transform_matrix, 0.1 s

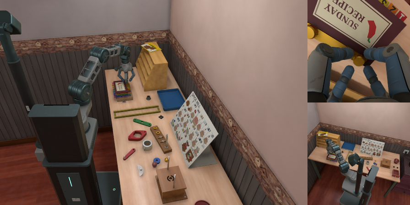R 655 -260 100, 0 0 -100, 100 2 0, 35, tips 0 -27 157, 27 0 157, 0 27 157, -27 0 158. Base. Camera -1056 -432 1184, 79 -2 -61, -2 -100 1
matrix: -0.017 1.000 0.001 0.655 1.000 0.017 -0.005 -0.260 -0.005 0.000 -1.000 0.100; gripper: 0.035; thumb: 0.000 -0.027 0.157; index: 0.027 0.000 0.157; middle: 0.000 0.027 0.157; ring: -0.027 0.000 0.158
base: 0.000 0.000 0.000

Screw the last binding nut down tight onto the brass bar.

matrix: -0.477 0.879 0.003 0.655 0.879 0.477 -0.004 -0.259 -0.005 0.000 -1.000 0.100; gripper: 0.036; index: 0.028 0.000 0.157
